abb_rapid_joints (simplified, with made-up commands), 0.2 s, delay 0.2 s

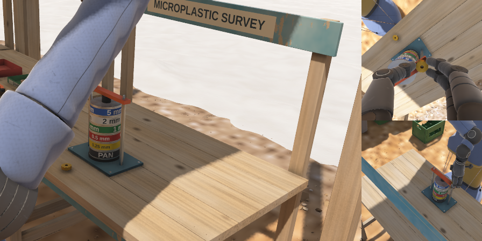R joints 134 -3 -106 86 -74 44 132, 669 234 262, 0 0 -100, 69 73 0, 23, tips 0 -25 177, 15 19 177, -15 21 177. Torso joints 468. Base. Camera -196 -837 652, 74 58 -36, 64 -76 9
MoveAbsJ [133.7,-3.0,-106.4,86.3,-74.5,44.4,132.3], v10, fine, tool0;
g_MoveTo 23.0;
Set_thumb [0.0,-25.2,177.2];
Set_index [15.2,19.3,177.4];
Set_middle [-15.2,21.2,177.3];
Set_torso [467.9];
Set_base [0.0,0.0,0.0];

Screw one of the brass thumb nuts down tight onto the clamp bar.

MoveAbsJ [138.2,-4.0,-112.8,87.6,-65.4,48.7,90.8], v150, fine, tool0;
g_MoveTo 33.4;
Set_thumb [0.0,-29.3,176.7];
Set_index [15.2,27.7,177.6];
Set_middle [-15.2,25.8,177.2];
Set_base [-0.1,0.0,0.0];
